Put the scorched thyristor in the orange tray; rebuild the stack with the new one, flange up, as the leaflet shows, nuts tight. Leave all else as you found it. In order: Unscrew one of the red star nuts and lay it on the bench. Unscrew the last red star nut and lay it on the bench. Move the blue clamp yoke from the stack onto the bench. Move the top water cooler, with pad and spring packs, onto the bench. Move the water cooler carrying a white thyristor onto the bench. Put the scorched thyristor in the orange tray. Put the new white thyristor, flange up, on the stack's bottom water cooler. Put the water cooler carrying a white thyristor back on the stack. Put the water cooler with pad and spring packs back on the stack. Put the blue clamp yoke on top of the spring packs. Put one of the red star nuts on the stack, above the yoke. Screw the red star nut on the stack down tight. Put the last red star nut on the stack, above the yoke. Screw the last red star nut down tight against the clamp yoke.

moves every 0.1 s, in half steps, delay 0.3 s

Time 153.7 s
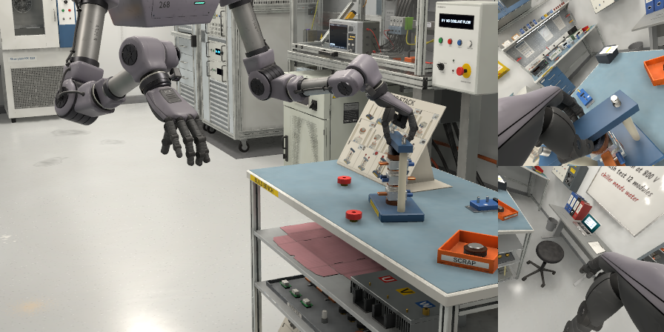C515 R466590609500600500571500430096t515488623i526605624m505606625r484606622l460602603e398575679 L605615747500600498400500499034t515479625i523430625m505430625r488457555l472460551e514580794

hold
hold
hold
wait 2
L502500499t502475493i499513497m500512496
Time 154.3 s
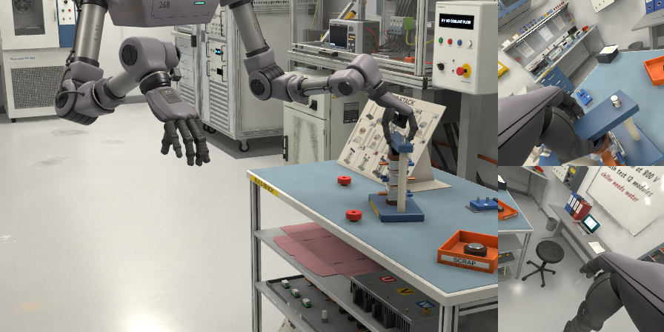C515 R466590609500600500571500430096t515488623i526605624m505606625r484606622l460602603e398575679 L604615747500600498400500499034t515479625i523430625m505430625r488457555l472460551e514580795

Lt500496499i500502499m500502499
Lt500501500i500499500m500499500
L500500500
Lt500499500i500499500m500499500
Lt500499500i500498500m500499500
Lt501502500i500496500m500496500
Lt501505499i501493500m500493500r500502504l500501503
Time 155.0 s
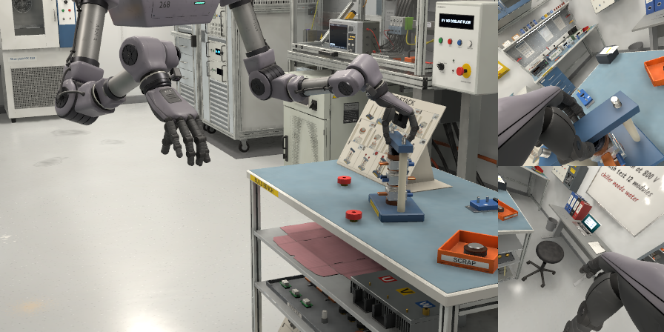C515 R467590609500600500571500430096t515488623i526605624m505606625r484606622l460602603e398575679 L605615747500600498400500499039t514482625i523428625m505428626r488457555l472460551e514580794

Lt501507499i501493500m500493500r500503506l500501504
Lt500503500i500496500r500503507l500501505
Lr500501506l500501505
Lt500498500r500500504l500501504
L500494500t500501500i500497500m500497500r500499503
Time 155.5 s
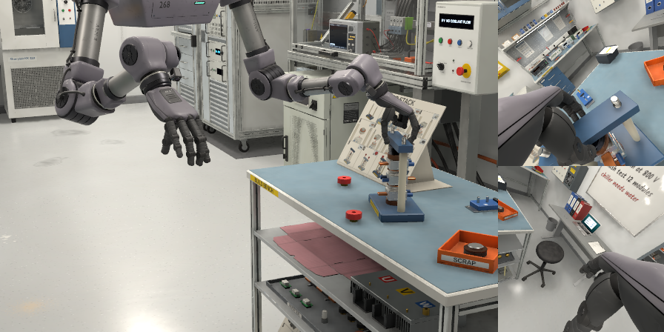C515 R467590609500600500571500430096t515488623i526605624m505606625r484606622l460602603e398575679 L605615747500600498400500499052t515488624i523421625m505421626r489460561l473461555e514580794

L500482500
L498466501
L490452506
L472454513499502502500t500499500i500501500m500501500
